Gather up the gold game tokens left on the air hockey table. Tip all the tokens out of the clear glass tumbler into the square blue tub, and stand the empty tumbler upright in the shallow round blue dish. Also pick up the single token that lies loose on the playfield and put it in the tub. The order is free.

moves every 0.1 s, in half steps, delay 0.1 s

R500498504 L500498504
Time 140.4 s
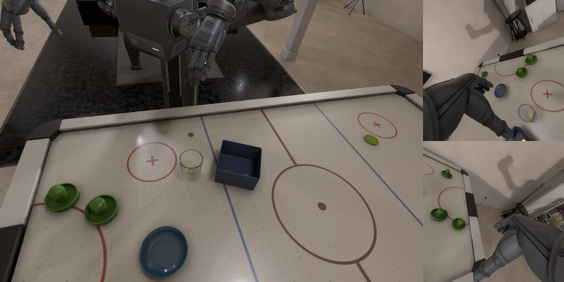C548 R396565385500600500450500413080t513490603i518589604m503590605r489590602l476588586e372518474 L498567366500600500550500586081t513510603i518411604m503410605r489410602l476412586e556546441

R500494504 L500492504
R500480504e500482498 L500480504e500482498
R500460502e500464498 L500460502e500462498
R500442502e502448498 L500442502e498446498
R500432504e502442498 L500432504e498440498
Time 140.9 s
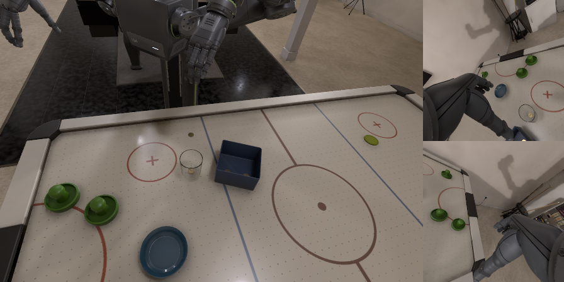C548 R396561385500600500450500413080t513490603i518589604m503590605r489590602l476588586e372514474 L498564366500600500550500586081t513510603i518411604m503410605r489410602l476412586e556542441

R500430504e502442498 L498430504e498438498
R500434504e500442498 L498434504e498440498
R498444504e500442498 L498444502e500442498
R498460502e500450498 L500460502e502452500
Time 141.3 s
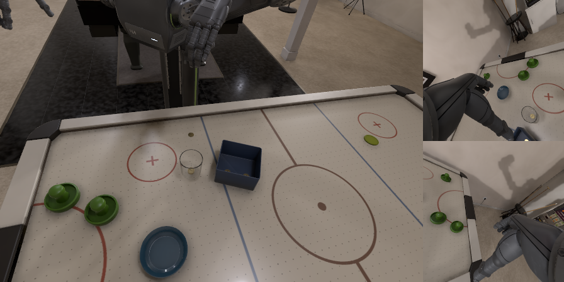C548 R396551385500600500450500413080t513490603i518589604m503590605r489590602l476588586e372505474 L498554366500600500550500586081t513510603i518411604m503410605r489410602l476412586e556532440

hold
hold
hold
R500498504
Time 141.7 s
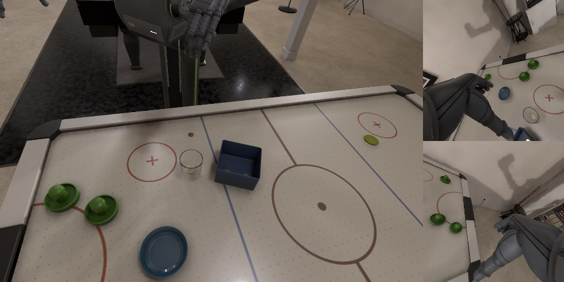C548 R396547385500600500450500413080t513490603i518589604m503590605r489590602l476588586e372501474 L498550366500600500550500586081t513510603i518411604m503410605r489410602l476412586e556528441

hold
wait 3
L496508498e499506488
L489524489500496498500e501516474
L481548476502494498500e499530454
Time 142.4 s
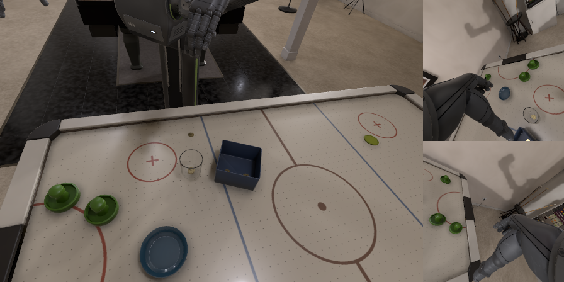C548 R396547386500600500450500413080t513490603i518589604m503590605r489590602l476588586e372501474 L498551366500600500550500587081t513510603i518411604m503410605r489410602l476412586e556529440

L470574462502490496500e498546435
L461598451502486498500e495568419
L450618444502482502500e491592406
L438636442499476508500e487620402
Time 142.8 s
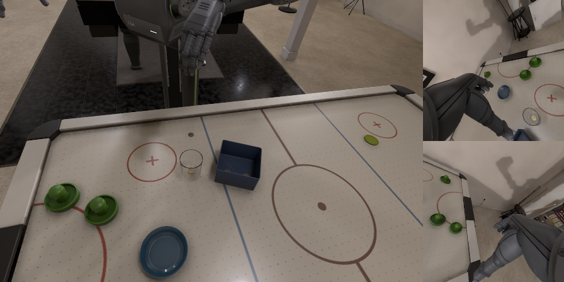C548 R396547385500600500450500413080t513490603i518589604m503590605r489590602l476588586e372501474 L493562360501600502545498589081t513510603i518411604m503410605r489410602l476412586e556538428

L428650445496470514500e483644407
L421660452491464523500e471670420
L416664462488456533500e467692440
L418662474485448543500e458710467
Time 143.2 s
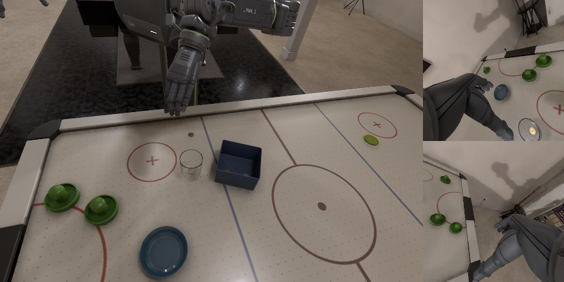C548 R396547385500600500450500413080t513490603i518589604m503590605r489590602l476588586e372501474 L482585351494600501531501595081t513510603i518411604m503410605r489410602l476412586e552561415

L425654487484438552500e452720500
L440640499483430560500e445724536
L462626512482418566500e439718573
L491610521482410570500e435704605
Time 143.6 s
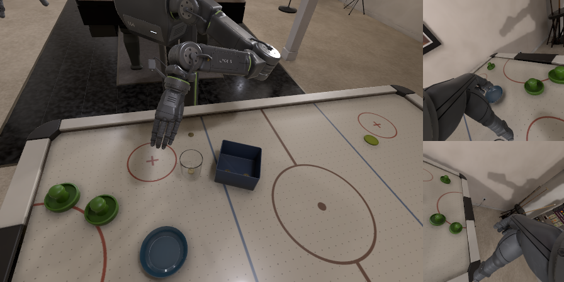C548 R396547385500600500450500413080t513490603i518589604m503590605r489590602l476588586e372501474 L470609348469594487498513599081t513510603i518411604m503410605r489410602l476412586e545595417

L523594531480402570500
L552580540478398566500
L575566551477398560500
L592554561476402550500e431596659
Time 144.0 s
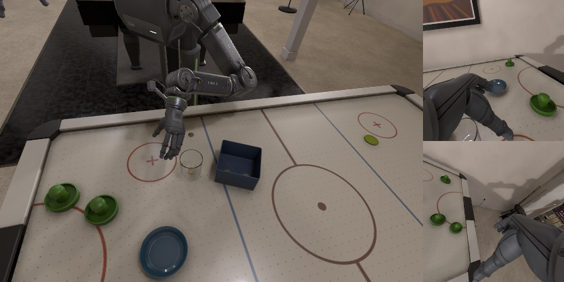C548 R396547385500600500450500413080t513490603i518589604m503590605r489590602l476588586e372501474 L473623351451576458446511583081t513510603i518411604m503410605r489410602l476412586e535621438

L601542566475408539500e436568652
L599532570476418531500e444546634
L589524567479430522500e448532615
L574516559482444516500e457520592
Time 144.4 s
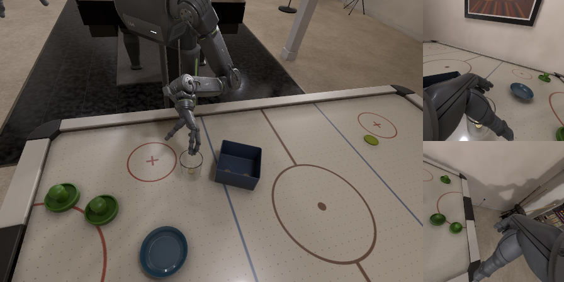C548 R396547386500600500450500413080t513490603i518589604m503590605r489590602l476588586e372501474 L488629359463559428412503548081t513510603i518411604m503410605r489410602l476412586e526630460

L555508545487458509500
L535504530491474505500
hold
hold
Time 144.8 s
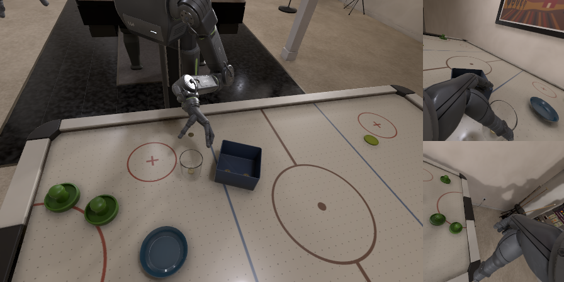C548 R396547385500600500450500413080t513490603i518589604m503590605r489590602l476588586e372501474 L497631365476552418404500528081t513510603i518411604m503410605r489410602l476412586e522631469

hold
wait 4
L500496504
hold
hold
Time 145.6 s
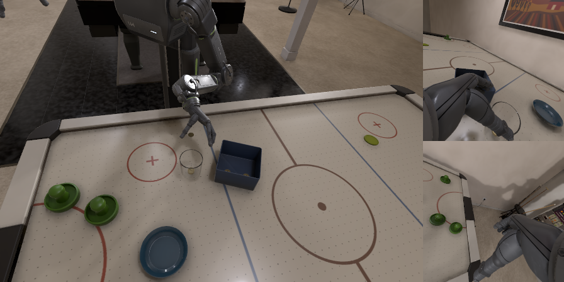C548 R396547385500600500450500413080t513490603i518589604m503590605r489590602l476588586e372501474 L497631366477552418404500526081t513510603i518411604m503410605r489410602l476412586e522631469

hold
hold
Lt500502499i500497498m500499499
Lt500509496i500490495m500493497r500497498l500499499
Lt500515491i500482489m500488493r500492496l499494496
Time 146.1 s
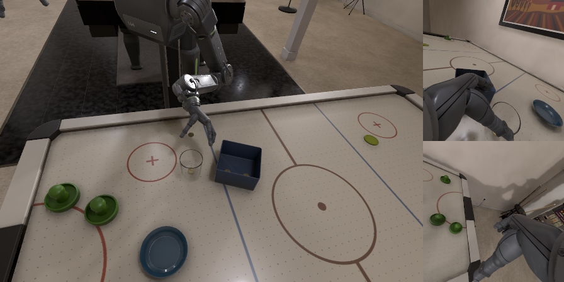C548 R396547385500600500450500413080t513490603i518589604m503590605r489590602l476588586e372501474 L497631366477552418404500526081t513513602i518408603m503409604r489409602l476412586e522631469

Lt499516489i500484489m500486491r500484490l499489491
Lt498512490i500491492m500486489r500483488l499486488
Lt500507493i500494494m500490492l498487487
Lm500494495r500493494
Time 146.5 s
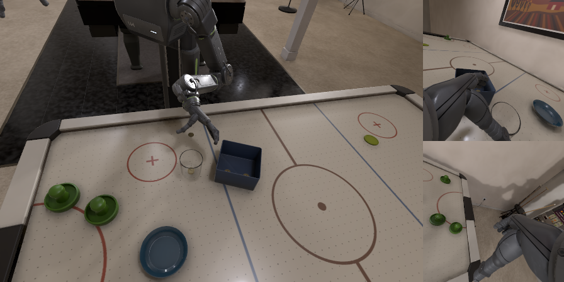C548 R396547385500600500450500413080t513490603i518589604m503590605r489590602l476588586e372501474 L497631366477552418404500526081t512530591i518392592m503392593r489392590l475399575e522631469

hold
Lt500499501i500502502m500502502r500503502l501503503
L498506500t500493506i500508507m500508507r500509507l502509509
L496518496t500489509i500512509m500512509r500512509l502510510e481508506
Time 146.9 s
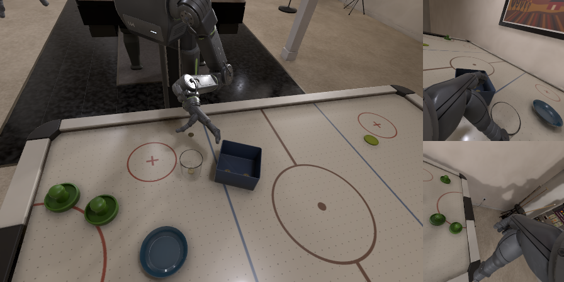C548 R396547385500600500450500413080t513490603i518589604m503590605r489590602l476588586e372501474 L497631366477552418404500526081t512529591i518393592m503392594r489393591l475399574e522631469

L493542487t500490508i500513509m500512509r500512508l501508508e473510505
L492562479498498500500t500493505i500506504m500506504r500505503l501503503e472512501
L490578469i500504503m500504503r500504503l500502502
L488584462t500498501i500501500m500501500
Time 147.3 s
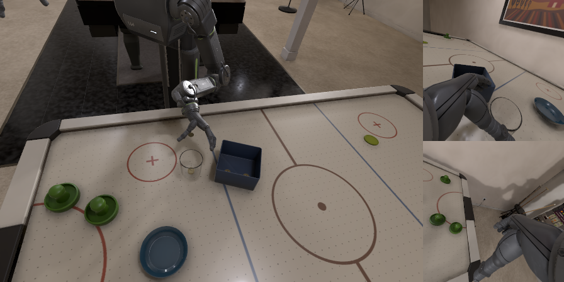C548 R396547385500600500450500413080t513490603i518589604m503590605r489590602l476588586e372501474 L496639363478551417403500526081t513518599i518403600m503403602r489403598l476406581e518633470

L487576460t500499500i500506503m500504502
L488564464t500504497i500501500m500501500
L491544473t500499500
L494528481t500489504i500504501m500503500
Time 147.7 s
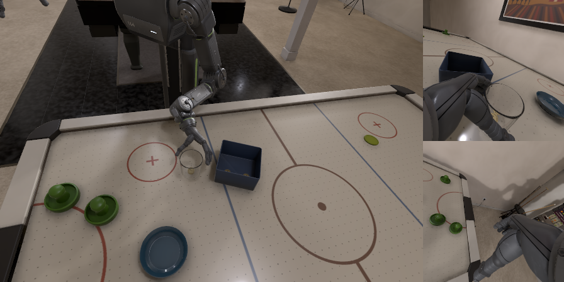C548 R396547385500600500450500413080t513490603i518589604m503590605r489590602l476588586e372501474 L495650356478551417403500525081t513519598i518406601m503405602r489405599l476407582e514635466

L497514490t501477506i500511503m500506501
Lt501467505i499517505m500510502
L498500500t500506498i500495499m500498500
Lt500518496i500489497m500494499
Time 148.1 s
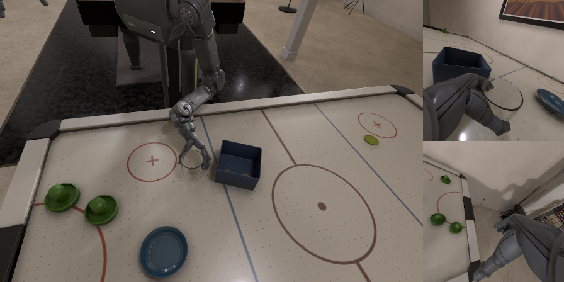C548 R396547386500600500450500413080t513490603i518589604m503590605r489590602l476588586e372501474 L494652355478551417403500526074t513500604i517413604m503412604r489405599l476407582e513635465

Lt500521494i500490496
Lt500509497i500496498
Lt500498501i500504502m500502501r500503501l500506504
Lt499489505i500510505m500508503r500509503l501510506
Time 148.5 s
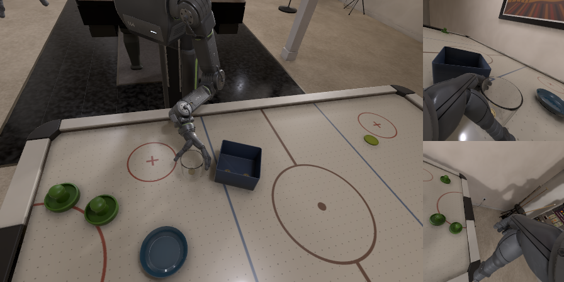C548 R396547385500600500450500413080t513490603i518589604m503590605r489590602l476588586e372501474 L494652355478551417403500526081t513517600i517405601m503406603r490405600l476408583e513635465

Lt500486504i500513504m500512502r500512503l501512507
Lt500487503i500506502m500511502r500510502
Li500496498
Lt500497500i500493498m500506500r500504500l500503501
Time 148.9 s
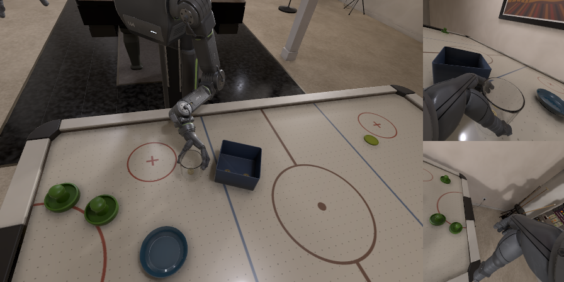C548 R396547385500600500450500413080t513490603i518589604m503590605r489590602l476588586e372501474 L494652355478551417403500526075t513503604i517413605m503418605r490417603l477419590e513635465

Lt500506499i500505501m500501500r500505500
Lt500492501i500516503m500505500
Lt501476501i500523504m500508500
Lt501468500i500520502m500510500
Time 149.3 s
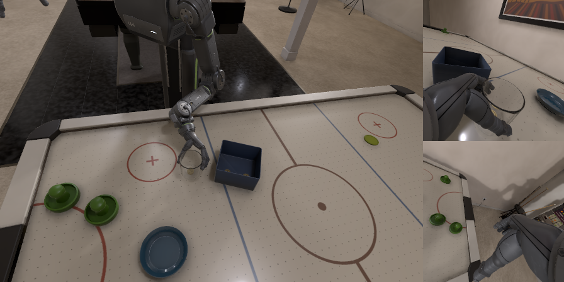C548 R396547385500600500450500413080t513490603i518589604m503590605r489590602l476588586e372501474 L494652355478551417403500526070t513503604i517420606m503421605r490422602l477421590e513635465

Lt501468500i500519501m500513499r500502500
Lt502463500i499524498m500515498r500507500l500506502
hold
Li500522499r500504500
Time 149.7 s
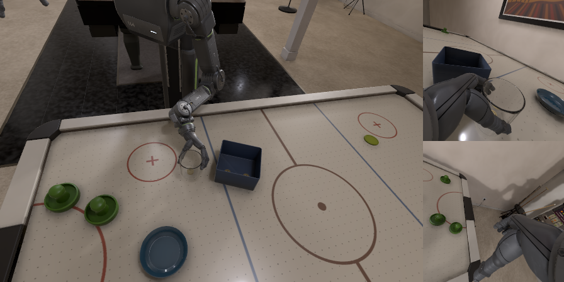C548 R396547385500600500450500413080t513490603i518589604m503590605r489590602l476588586e372501474 L494652355478551417403500526069t513504605i517421605m503422605r489424602l477426592e513635465

hold
hold
L500492502e509498495
L502482502500502500500
L506462503500504498500
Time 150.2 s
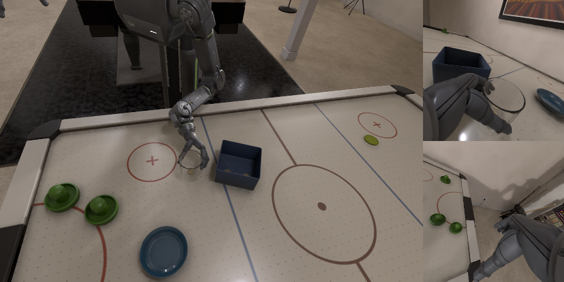C548 R396547385500600500450500413080t513490603i518589604m503590605r489590602l476588586e372501474 L494651355478551417403500526070t513503605i518421605m503422605r489423602l477427592e514635465

L514438502501506494500
L528412499503510488500e546482481
L545390497504514480500t500463499e570470474
L563384495505520472500e596454473
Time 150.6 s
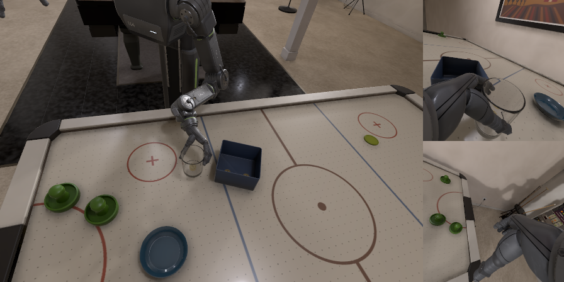C548 R396547385500600500450500413080t513490603i518589604m503590605r489590602l476588586e372501474 L498640355477554419405504530070t513503605i518421605m503422605r489423602l477427592e520633463

L575386495504524466500e611438477
L585402494504528462500
L589420494503530458500
L591444493501530458500
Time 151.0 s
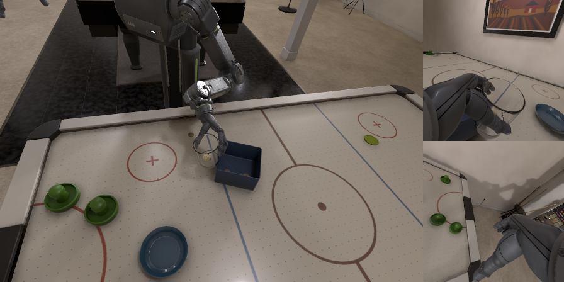C548 R396547385500600500450500413080t513490603i518589604m503590605r489590602l476588586e372501474 L511625353477560424412521543069t512503605i518421605m503422605r489423602l477427592e538622460

L591462493499530456500e590412525
L591478493499530458500e577414531
L591488495497530457500e565420534
L593494495495530457500e548430534
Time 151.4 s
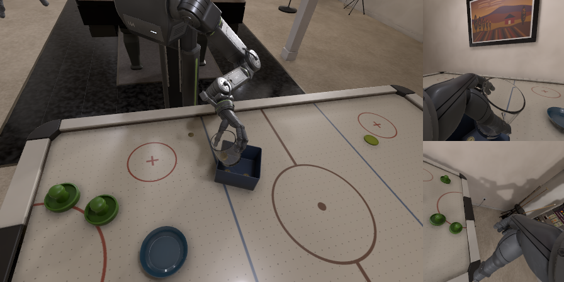C548 R396547385500600500450500413080t513490603i518589604m503590605r489590602l476588586e372501474 L525621352479565427428539557069t512503605i518421605m503422605r489423602l477427592e550609465

L593498495493530457500e536440532
L595502495491530457500e527452529
L595506495491530457500t502463500i499522499
L595512495489530458500
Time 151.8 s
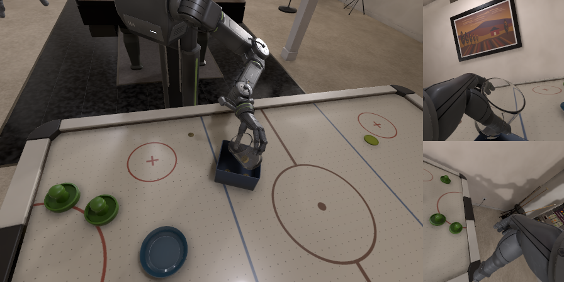C548 R396547385500600500450500413080t513490603i518589604m503590605r489590602l476588586e372501474 L539622350482567428449556565070t512503605i517421605m503422605r489423602l477427592e556601469

L593516497487530458500
L587520498486528462500
L576524501488524466500
L560520501491520475500
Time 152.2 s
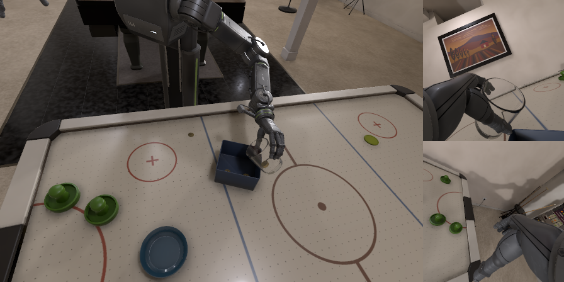C548 R396547385500600500450500413080t513490603i518589604m503590605r489590602l476588586e372501474 L554625349484565426472569567070t513504605i517421605m503422605r489423602l477427592e554603471

L542516503492514483500
L524508503
Lt499464500m501514499
L502498502498500498500
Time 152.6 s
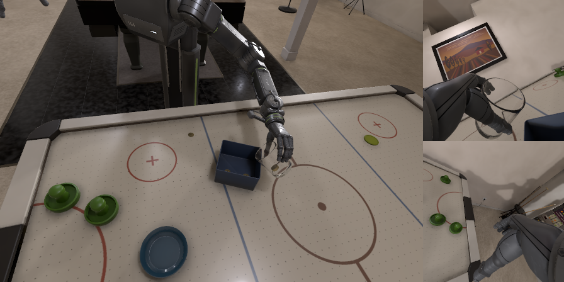C548 R396547385500600500450500413080t513490603i518589604m503590605r489590602l476588586e372501474 L559628349484564425482573566070t514504605i517421605m503422605r489424602l477427592e551607469

hold
hold
hold
L498498504498502496500
L493498505495502491500
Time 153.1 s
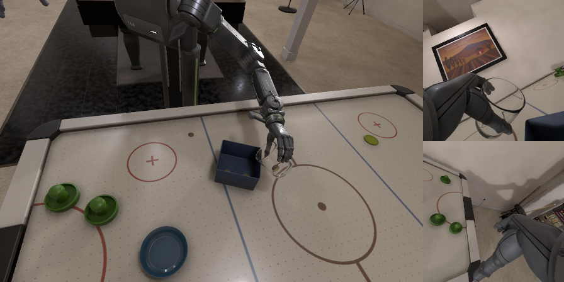C548 R396547385500600500450500413080t513490603i518589604m503590605r489590602l476588586e372501474 L559628348485564424482573566070t513504605i517421605m503422605r489424602l477427592e551608469

L487502507492504483500t498464500r501504500
L481504508487506476500
L475506509482510468500
L471508511478512463500
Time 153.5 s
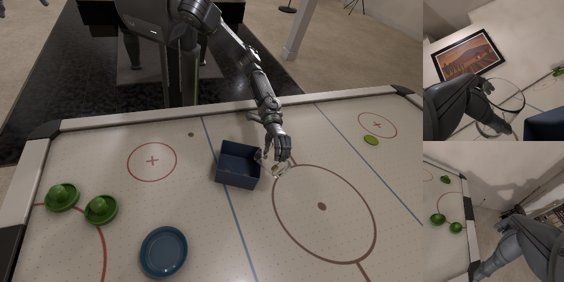C548 R396547385500600500450500413080t513490603i518589604m503590605r489590602l476588586e372501474 L557628349489561421492578561070t513504605i517421605m503422605r490424602l477427592e546613470

L469508510477514459500
L466508512475514459500
L466506512475514459500
L468506514473512459500e433552484
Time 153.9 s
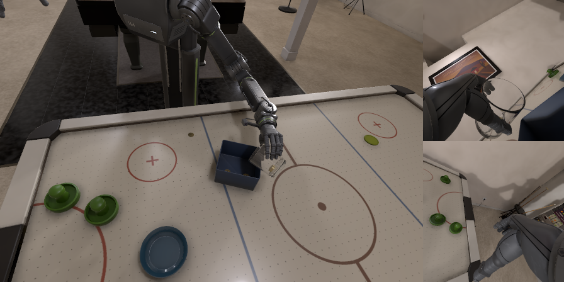C548 R396547385500600500450500413080t513490603i518589604m503590605r489590602l476588586e372501474 L552630350496551414514585550070t513504605i517421605m503422605r490424602l477427592e536623469

L472504513473512459500e438544479
L475502511472512461500
L477500511470514460500
L479500512470514460500
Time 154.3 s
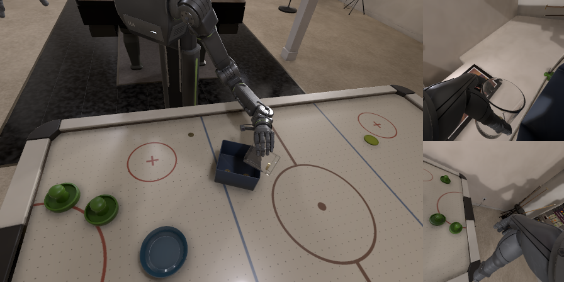C548 R396547385500600500450500413080t513490603i518589604m503590605r489590602l476588586e372501474 L548630351499539408536586536070t513504605i517421605m503422605r490424602l477427592e527629466

L480498512468512460500
L480496512468512462500
L480496512468512462500t498465500i500522500
L480494514468514464500
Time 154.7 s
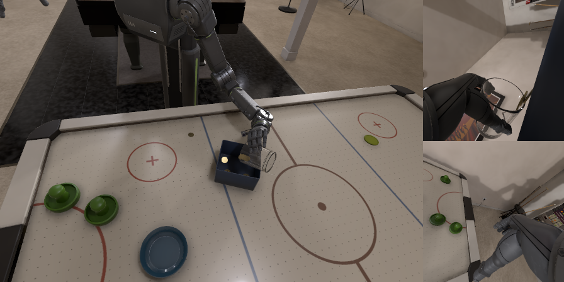C548 R396547385500600500450500413080t513490603i518589604m503590605r489590602l476588586e372501474 L546630353500523403555581519070t513504605i517421605m503422605r490424602l477427592e523631463

L482494512470512466500
L484492512473512471500
L489492511478508477500
L491492509484506484500
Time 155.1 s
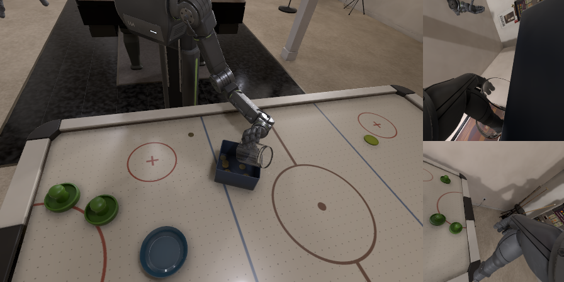C548 R396547385500600500450500413080t513490603i518589604m503590605r489590602l476588586e372501474 L543629354496508400569573503070t513504605i517421605m504422605r490424602l477427592e523632459

L495496505
hold
hold
hold
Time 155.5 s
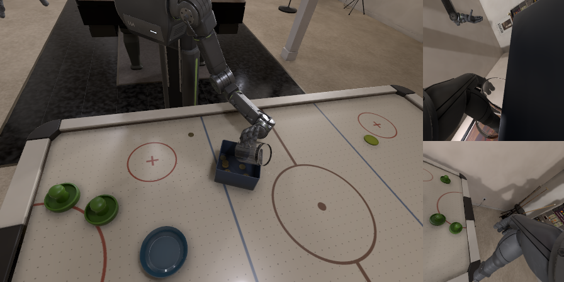C548 R396547385500600500450500413080t513490603i518589604m503590605r489590602l476588586e372501474 L542629355495504400571570499070t513504605i517421605m504422605r490424602l477427592e523632459

hold
L500496504500500498500
hold
hold
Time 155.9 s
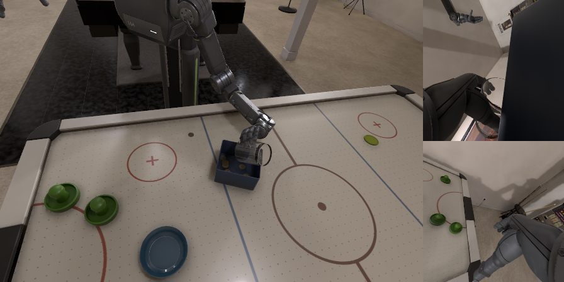C548 R396547385500600500450500413080t513490603i518589604m503590605r489590602l476588586e372501474 L542628355495505400572570500070t513504605i517421605m504422605r490424602l477427592e523631459

hold
hold
hold
hold
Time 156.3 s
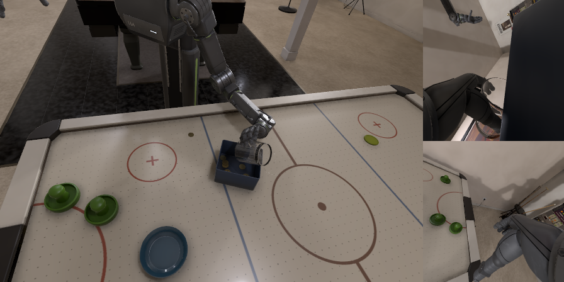C548 R396547385500600500450500413080t513490603i518589604m503590605r489590602l476588586e372501474 L542628355495505400572570500070t513504605i517421605m504422605r490424602l477427592e523631459

hold
hold
hold
hold
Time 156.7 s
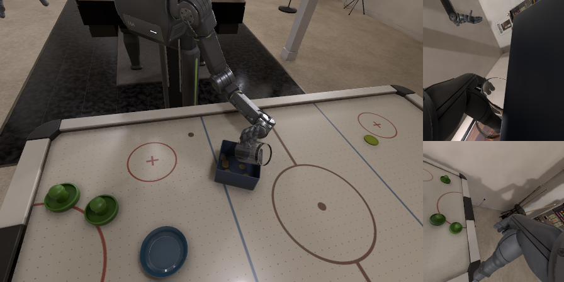C548 R396547385500600500450500413080t513490603i518589604m503590605r489590602l476588586e372501474 L543628355495505400572570500070t513504605i517421605m504422605r490424602l477427592e523631459

hold
hold
hold
hold
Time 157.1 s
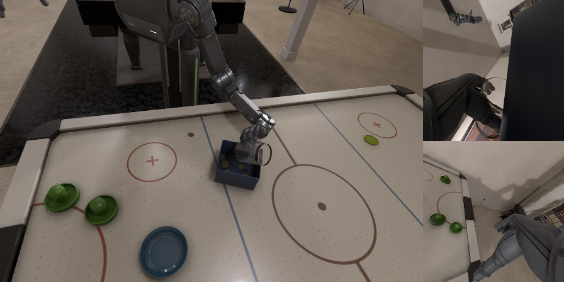C548 R396547385500600500450500413080t513490603i518589604m503590605r489590602l476588586e372501474 L543628355495505400572570500070t513504605i517421605m504422605r490424602l477427592e523631459

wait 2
L498496502
L498494502502500502500
L496492500505498507500
L494486497513496514500
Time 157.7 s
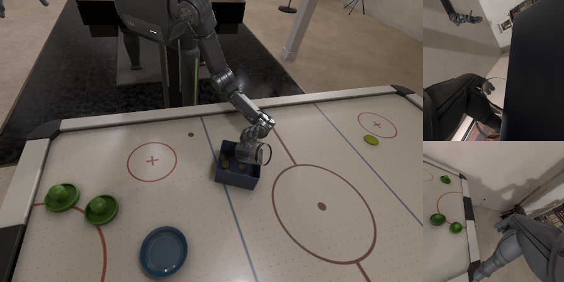C548 R396547385500600500450500413080t513490603i518589604m503590605r489590602l476588586e372501474 L542628355495505400571570500070t513504605i517421605m504422605r490424602l477427592e523631459

L493480495518494520500
L487474490525492527500
L483470488528490534500
L480468484530488536500
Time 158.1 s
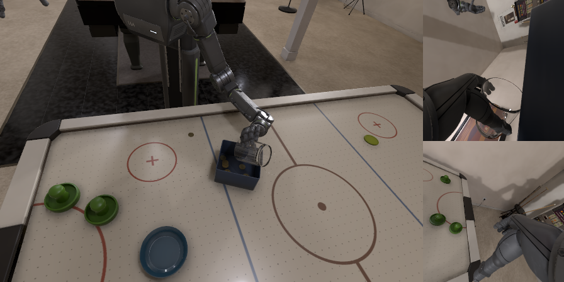C548 R396547385500600500450500413080t513490603i518589604m503590605r489590602l476588586e372501474 L541626353497515401563577510070t513504605i517421605m504422605r490424602l477427592e523631463

L476470479530488538500e511494523
L473476475530488538500e518490516
L469484470530488540500t498466500i500522499
L468492468530488540500
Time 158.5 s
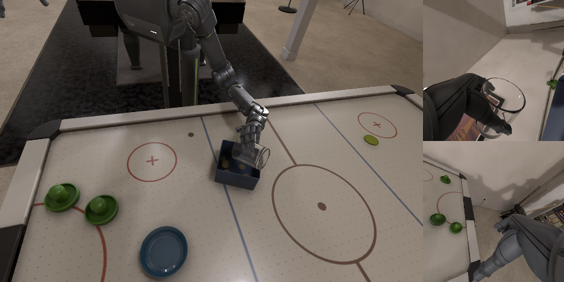C548 R396547385500600500450500413080t513490603i518589604m503590605r489590602l476588586e372501474 L538623350498532405546585528070t513504605i517421605m504422605r490424602l477427592e526630466

L464498466530488540500
L462502461529488542500
L460506459527488541500
L459508457527488541500
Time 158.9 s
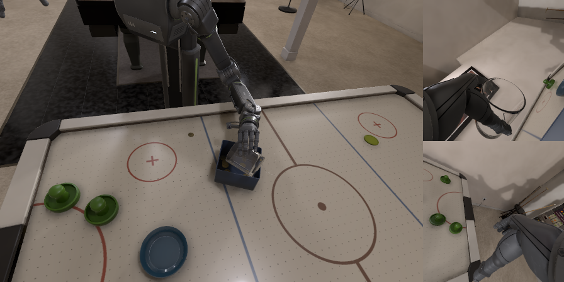C548 R396547385500600500450500413080t513490603i518589604m503590605r489590602l476588586e372501474 L532624344496547412524586544070t512504605i518421605m504422606r490424602l477427592e534625465

L457510455527488541500
L453512452527488541500
L451512450525488541500
L450514448525488543500t500466500
